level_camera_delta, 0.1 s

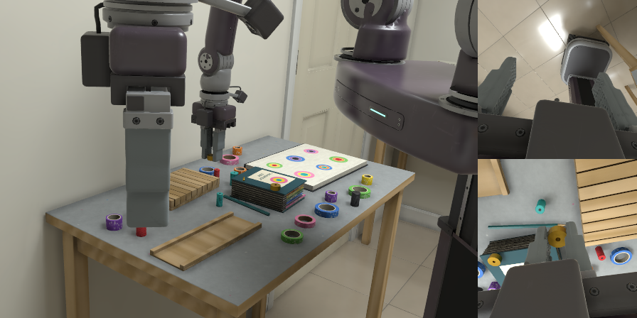R -40 390 1176, 1 100 -1, -83 1 55, 21. L -63 154 384, 0 100 0, -16 0 99, 94. Base. Camera 515, 2 32 95, 100 -6 0

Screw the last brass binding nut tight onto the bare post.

R530501515500467500479 L500500500 B500500500
